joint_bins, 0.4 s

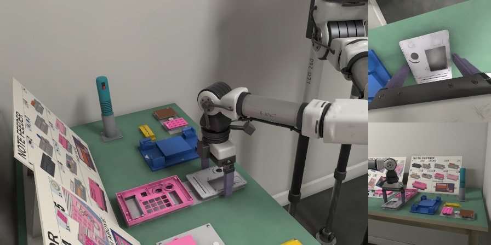R joints -62 83 100 129 102 87 119, 607 -22 24, 0 0 -100, 12 99 0, 110. Torso joints 645. Base. Camera 1020 557 581, -43 -76 -48, -86 51 -5

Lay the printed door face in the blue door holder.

128 128 128 128 128 128 128 209 128 128 128 128
